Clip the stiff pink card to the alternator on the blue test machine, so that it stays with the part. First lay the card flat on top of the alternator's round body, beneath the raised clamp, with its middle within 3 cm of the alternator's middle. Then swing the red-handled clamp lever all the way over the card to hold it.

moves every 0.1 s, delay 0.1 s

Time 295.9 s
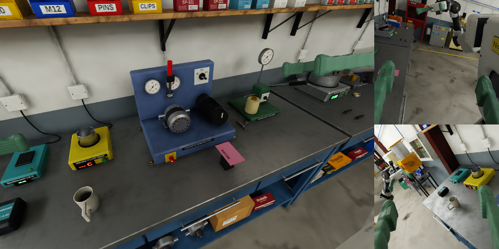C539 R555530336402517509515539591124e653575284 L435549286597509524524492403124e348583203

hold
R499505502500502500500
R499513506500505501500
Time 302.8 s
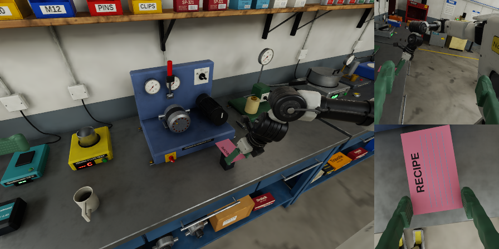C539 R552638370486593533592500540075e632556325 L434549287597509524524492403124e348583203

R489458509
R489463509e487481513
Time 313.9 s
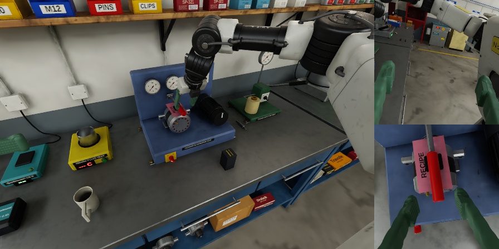C539 R497596409481588544592500540063e578521347 L435549286597509524524492403124e348583203

R519478457492500496500e513459485
R517484462493500497504e512464485
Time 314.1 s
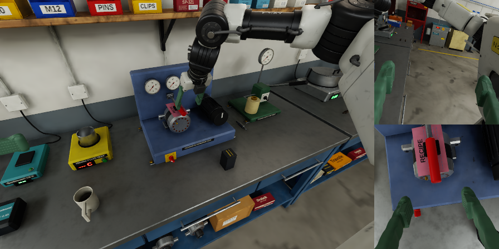C539 R501591400483590539592500540078e581514345 L435549286597509524524492403124e348583203

R514488471e510472488
R508493482497500498500e505482490
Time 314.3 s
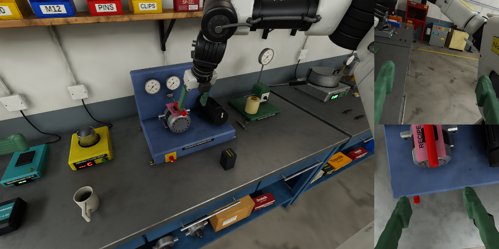C539 R505587391484592536592500540081e585504341 L434549287597508524524493403124e348584203

R504499493e499492497
Re498498500
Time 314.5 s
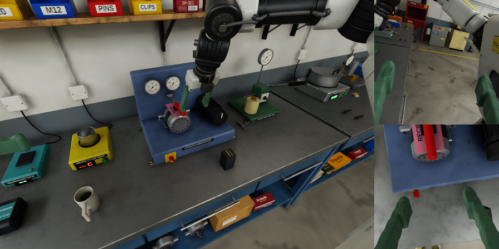C539 R506587389485593535592500540081e585503340 L434550287597509524524492403124e348583203

hold
hold
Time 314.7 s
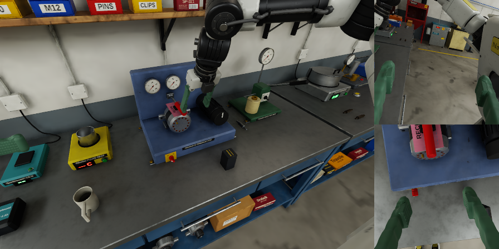C539 R507586389485593534592500540081e585502339 L435549286597509524524492403124e348584203

hold
R500500499
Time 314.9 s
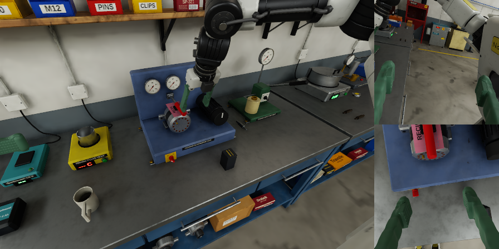C539 R506586389486593534592500540081e585501340 L435549286597509524524492403124e348583203

hold
hold
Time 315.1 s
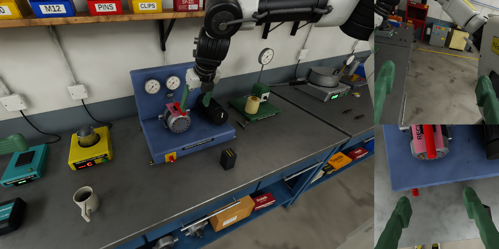C539 R506586389485593534592500540081e585501340 L435549286597509524524492403124e348583203

hold
hold
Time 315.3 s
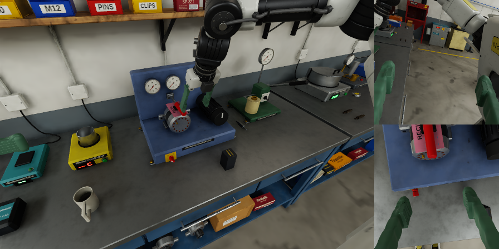C539 R506586389486593534592500540081e585501339 L435549286597509524524492403124e348583203

hold
hold
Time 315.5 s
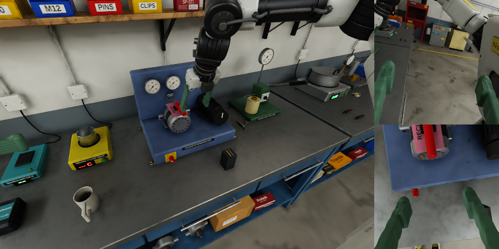C539 R506586389486593534592500540081e585501340 L435549286597509524524492403124e348583203

hold
hold
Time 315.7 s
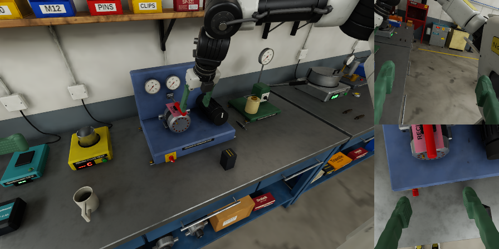C539 R506586389486593534592500540081e585501340 L435549286597509524524492403124e348583203

hold
hold
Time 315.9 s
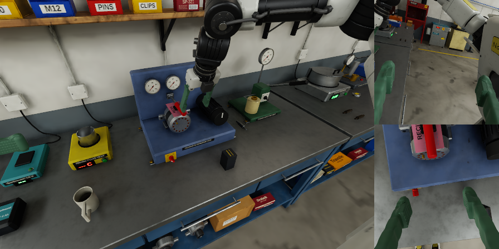C539 R506586389486593534592500540081e585501340 L435549286597509524524492403124e348583203

done
